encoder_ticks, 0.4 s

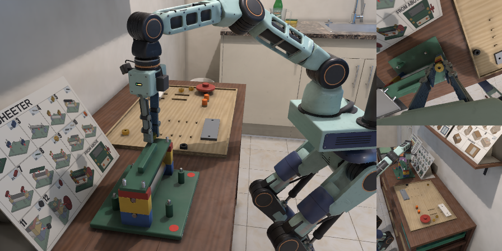R joints -1 55 49 52 -38 86 -115, 631 227 145, 0 0 -100, -47 -88 0, 25. Torso joints 240. Base. Camera 607 1026 548, -9 -90 -44, -99 10 -1
2039,2673,2603,2639,1615,3023,739,25,240,0,0,2048

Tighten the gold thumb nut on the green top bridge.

2005,2642,2498,2640,1701,3001,1330,12,240,0,0,2048
